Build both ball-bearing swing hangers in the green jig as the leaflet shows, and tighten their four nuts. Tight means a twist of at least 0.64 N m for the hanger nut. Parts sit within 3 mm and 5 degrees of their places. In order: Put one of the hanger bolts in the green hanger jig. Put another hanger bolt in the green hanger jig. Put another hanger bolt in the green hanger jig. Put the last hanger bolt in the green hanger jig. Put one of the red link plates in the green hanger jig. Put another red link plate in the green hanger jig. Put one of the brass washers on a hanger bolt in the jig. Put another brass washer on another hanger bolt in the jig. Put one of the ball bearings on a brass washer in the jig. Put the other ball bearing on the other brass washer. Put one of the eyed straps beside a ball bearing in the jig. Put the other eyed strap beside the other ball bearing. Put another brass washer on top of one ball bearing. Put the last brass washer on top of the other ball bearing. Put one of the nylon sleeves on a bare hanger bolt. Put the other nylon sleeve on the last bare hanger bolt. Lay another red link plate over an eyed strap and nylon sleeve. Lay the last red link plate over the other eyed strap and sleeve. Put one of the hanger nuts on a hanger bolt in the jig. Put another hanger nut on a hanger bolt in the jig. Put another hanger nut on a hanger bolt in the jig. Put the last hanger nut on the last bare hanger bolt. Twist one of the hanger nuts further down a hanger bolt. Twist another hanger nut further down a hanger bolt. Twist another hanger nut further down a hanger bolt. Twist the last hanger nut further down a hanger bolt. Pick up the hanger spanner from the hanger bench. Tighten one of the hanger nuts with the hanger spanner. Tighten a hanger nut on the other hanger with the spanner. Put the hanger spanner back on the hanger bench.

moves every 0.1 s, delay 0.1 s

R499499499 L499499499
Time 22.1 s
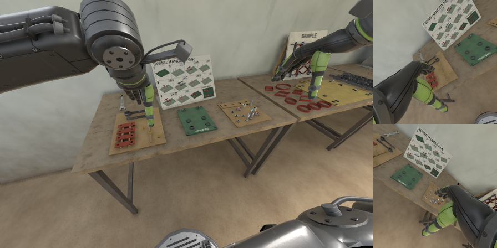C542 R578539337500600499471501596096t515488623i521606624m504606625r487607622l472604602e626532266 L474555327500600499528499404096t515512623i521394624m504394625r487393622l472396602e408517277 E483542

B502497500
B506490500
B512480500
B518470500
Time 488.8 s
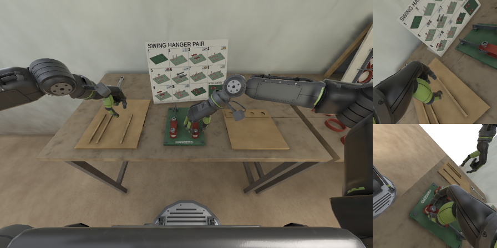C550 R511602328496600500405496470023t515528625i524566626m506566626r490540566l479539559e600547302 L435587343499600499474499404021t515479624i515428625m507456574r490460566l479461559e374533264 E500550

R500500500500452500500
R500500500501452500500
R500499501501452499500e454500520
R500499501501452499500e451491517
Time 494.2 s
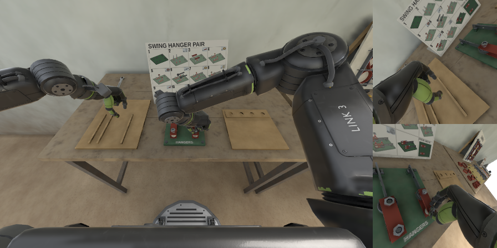C550 R510603328503600501580497560012t515533624i524561626m506560625r490540566l479539559e559528312 L435587343499600499474499404021t515479624i515428625m507456574r490460566l479461559e374533265 E500550

Rt502493500m501507499
Rt500496500i500502500
R501496499m500502501
R502489500500498500500t499500500m499500501
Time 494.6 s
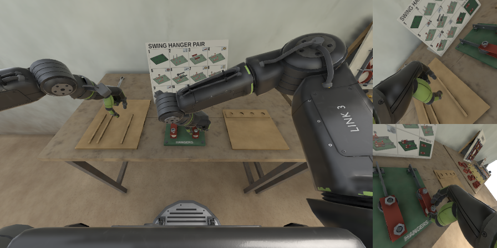C550 R510602328503600500580498561025t516527624i524567625m507567625r490540566l479539559e559528312 L435587343499600499474499404021t515479624i515428625m507456574r490460566l479461559e375533264 E500550

R502485501500494500500
R501487501500490500500
R501489502500488500500
R501491503500488500500
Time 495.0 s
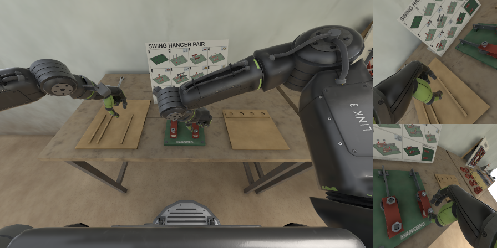C550 R510597329503600500571498570024t515527624i524566625m506566625r490540566l479539559e563524310 L435587343499600499474499404021t515479624i515428625m507456574r490460566l479461559e374533264 E500550

R501494502500492500500
R500497500500496500500
hold
R501499499
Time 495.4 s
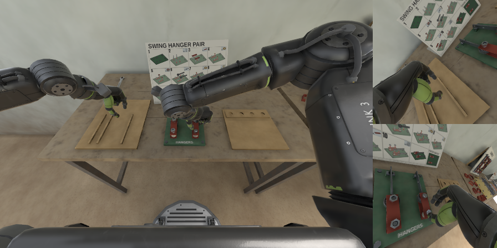C550 R510596330503600500565498576024t515527624i524566625m506566625r490540566l479539559e564523310 L435587343499600499474499404021t515479624i515428625m507456574r490460566l479461559e374533264 E500550

hold
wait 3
R502499500
hold
hold
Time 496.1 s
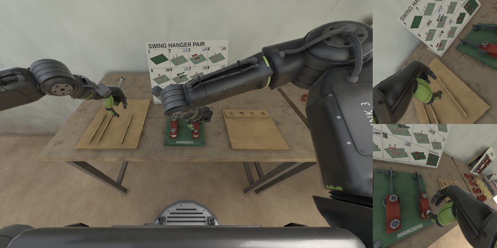C550 R510596330503600500565498576024t515527624i524566625m506566625r490540566l479539559e565523310 L435587343499600499474499404021t515479624i515428625m507456574r490460566l479461559e374533264 E500550

hold
Li500499501
Lt500506502i501491502m499500510
Lt500518502i504479502m498490531
Lt500528500i504473499m497460547
Lt501527498i506478498m500439540
Li506486497m501454521
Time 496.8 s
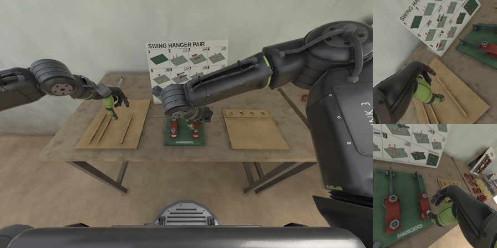C550 R510596330503600500565498576024t515527624i524566625m506566625r490540566l479539559e565523310 L435587343499600499474499404064t515500626i519404627m504437615r490460566l479461559e374533264 E500550

Lm502474503
Lt500503499i502497499m501489499
hold
hold
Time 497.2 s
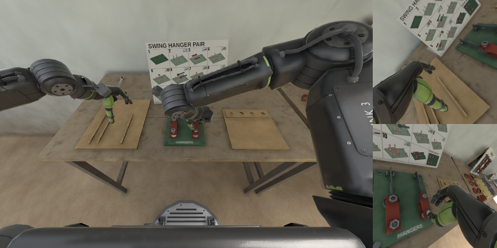C550 R510596330503600500565498576024t515527624i524566625m506566625r490540566l479539559e565523310 L435587343499600499474499404096t515512623i524396625m506395625r490460566l479461559e374533264 E500550

hold
hold
R504487499500499500500 L514499499500495500500t500484501i500510500m500511500
R509476499500496500500 L528499500501489500500t500483501i500511500m500513500
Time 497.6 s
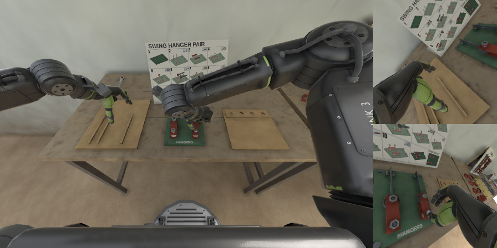C550 R511594330503600500565498576024t515527624i524566625m506566625r490540566l479539559e566522309 L437588343500600499477499403096t515509624i524398625m506395625r490460566l479461559e376532266 E500550

R525480500500490501500 L537500500501486501500t500485501i500511500m500512500
R541491501499483501500e554494483 L542501500501485501500t500488500i500510499m500512500
R550495502499479501500e567499475 L545502500501484500500t500486500i500512500m500512500
R552495502499477501500e571506467 L543502500502483500500t500486500i500512500m500512500
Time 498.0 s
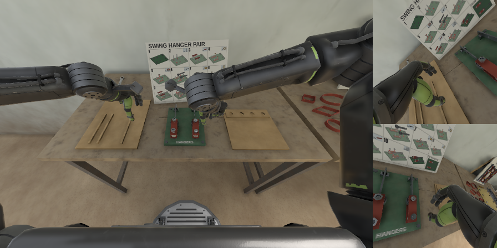C550 R526588331502600500546499589024t515527624i524566625m506566625r490540566l479539559e587519301 L454588343499600501499501400061t515490624i523414625m506413625r490460566l479461559e387524282 E500550

R553494501500476500500e572512458 L542504500501483500500t500489500i500513500m500512500
R553495501500476500500e569519450 L542506500501483500500t500491500i500512500m500512500
R553495502499476500500e564525443 L542507500501483500500t500492500i500512500m501512500
R553496502499477500500e553529441 L541508501501483500500t500493500i500505500m501511500
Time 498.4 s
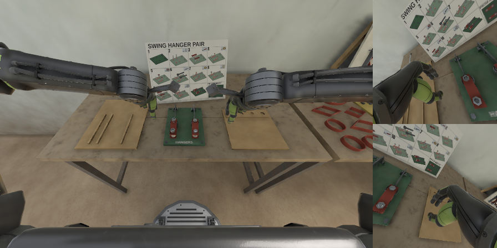C550 R548586332501600500511500599024t515527624i524566625m506566625r490540566l479539559e617527280 L472591343498600502524503403033t515477624i524429625m506427625r490460566l479461559e408519298 E500550

R552497502499477500500e540529443 L539508501501484500500t500498500i500505500m500505500
R549499502499478500500 L535509500502486500500t500497500m500504500
R539499502500482500500 L523512499501491500500t500492498i500505499m500503499r500500499l500500499
R527498501500487499500 L510514500500496499500t500498500i500501500m500501500r500500499l500500501
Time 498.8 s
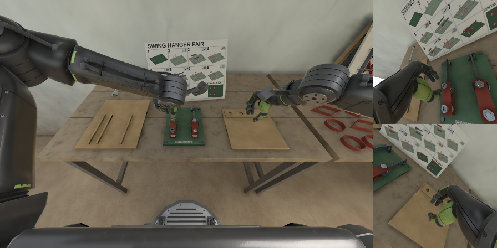C550 R568586334500600499480501598024t515527624i524566625m506566625r490540566l479539559e630539258 L487596343497600503543504410022t515472624i524434625m506434625r490460566l479461559e427521307 E500550

R513498500500493499500 L501509500t500492498i500505499m500504499l500500499
Lt500503501i500499501m500499501r500500501l500500501
L499499499501500500500
hold
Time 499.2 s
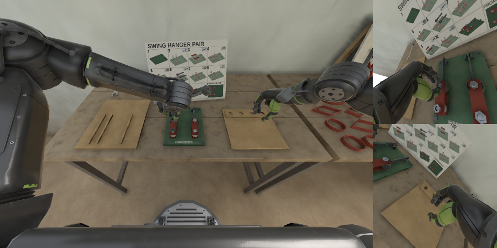C550 R573586334501600499474501597024t515527624i524566625m506566625r490540566l479539559e632541255 L488599344498600504544504410021t515471624i524435626m507435625r490460566l479461560e429522308 E500550

Li500499500
L499499499
Lr500500499
R497498499 L498499499
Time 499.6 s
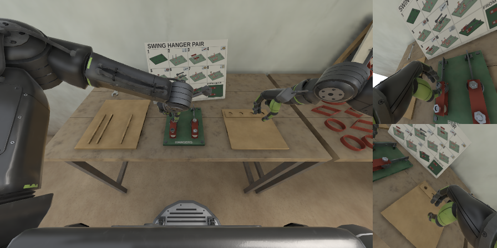C550 R572586334501600499474501597024t515527624i524566625m506566625r490540566l479539559e631541255 L488599344498600504544505410022t515472624i524435626m507434626r490460567l479461560e429522308 E500550

R496498499 L497499499
hold
hold
hold
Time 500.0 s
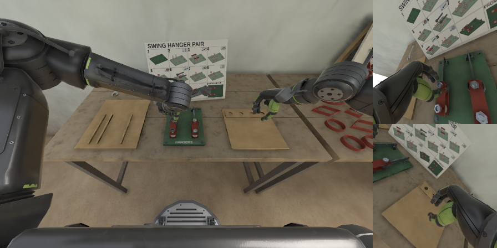C550 R572586334501600499474501597024t515527624i524566625m506566625r490540566l479539559e631541256 L487599344498600504544504410022t515472625i524435626m507434626r490460566l479461560e428522308 E500550

L500502499
L500506500
L500508500
R499499499 L500507500t500495500i500505500m500506500
hold
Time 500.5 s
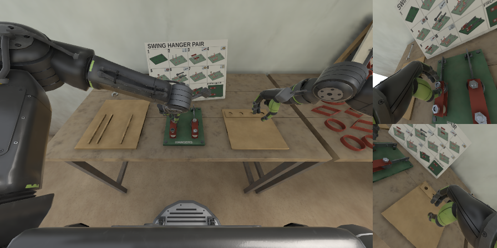C550 R572586334501600499474501597024t515527624i524566625m506566625r490540566l479539559e631541256 L488602344498600504544505410021t515471625i524435626m507435626r490460566l479461560e429524309 E500550

Lt500495500i500506500m500506500
L499499498t500498499i500501499m500501499l500500499
Lt500494498i500501499m499503498r500500498l500500498
Lt500497498i500500499m500502498r500500497l501500497
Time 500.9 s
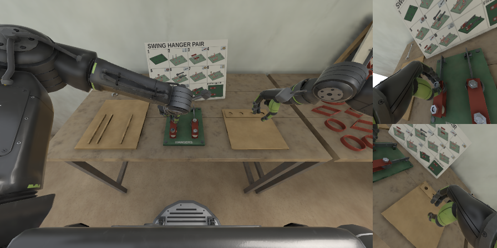C550 R572586334501600499474501597024t515527624i524566625m506566625r490540566l479539559e631541256 L488602344498600504544505410014t515468624i524439625m506438626r490460565l478461559e429524309 E500550

L499499499499503500500t500498499r500500497
L499499499499520500500r500500497l501499497e483496494
L499499498500537500500t500497500i499502500m500503499r500500497
L498499497500545500500t500495499l500500498
